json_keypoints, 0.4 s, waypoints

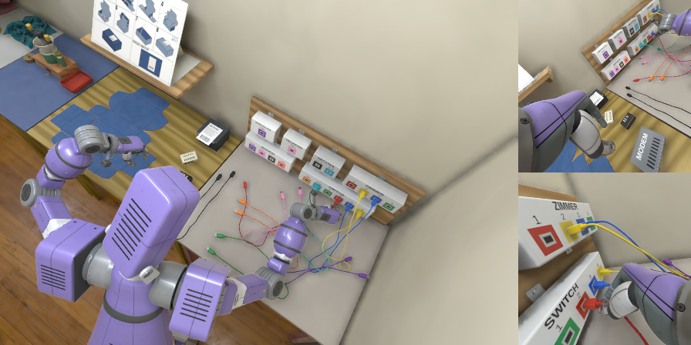R 600 -569 89, 75 -24 -62, -30 -95 0, 0, tips 13 43 124, 17 51 126, 6 44 73, -10 41 65. L 457 220 264, 0 -1 -100, -82 57 -1, 15, tips 15 -25 124, 15 -68 125, 6 -43 75, -10 -40 67. Base. Camera -32 -281 1251, 51 5 -86, 27 -96 10
{"right": {"points": [510.0, -540.3, 163.5, 602.7, -559.3, 89.0, 596.7, -578.4, 89.0], "thumb": [13.5, 42.8, 124.1], "index": [16.6, 51.4, 125.6], "middle": [6.4, 43.8, 72.7], "ring": [-9.8, 40.6, 64.6]}, "left": {"points": [457.2, 220.4, 383.7, 443.0, 229.6, 263.6, 472.0, 209.4, 263.8], "thumb": [15.0, -25.3, 124.4], "index": [15.1, -68.0, 125.3], "middle": [6.2, -43.3, 74.6], "ring": [-10.0, -40.1, 66.5]}, "base": [0.0, 0.0, 0.000]}

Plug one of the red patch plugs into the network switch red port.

{"right": {"points": [521.2, -540.3, 163.7, 614.3, -559.0, 89.6, 608.2, -578.0, 89.6], "thumb": [18.0, 70.6, 110.8], "index": [22.5, 23.5, 110.6], "middle": [6.4, 43.8, 68.6], "ring": [-9.8, 40.6, 60.4]}, "left": {"points": [458.4, 220.2, 383.3, 443.9, 229.6, 263.2, 473.2, 209.2, 263.4], "thumb": [15.2, -24.6, 124.7], "index": [15.6, -68.3, 125.8], "middle": [6.1, -43.1, 74.5], "ring": [-10.0, -40.0, 66.6]}}
